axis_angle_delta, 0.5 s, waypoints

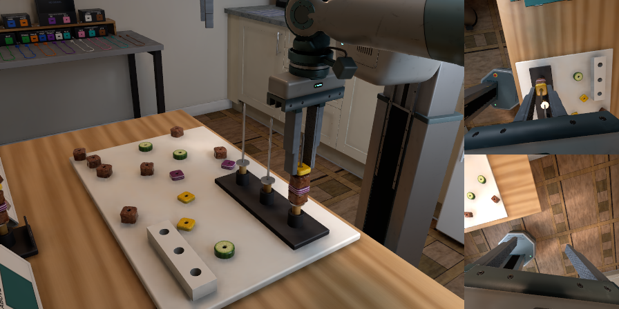R 450 -368 294, 0 0 -100, -14 -99 0, 128. L 469 374 158, 0 0 -100, 96 27 0, 30. Base. Camera 775 934 496, -27 -85 -46, -95 30 1

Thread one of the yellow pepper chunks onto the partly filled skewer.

right position: 0.0 0.0 0.0
left position: 0.0 -0.1 -0.1; rotation: -0.05 -0.02 -1.00 0.5; gripper: 4.9
base: 0.0 0.0 0.0
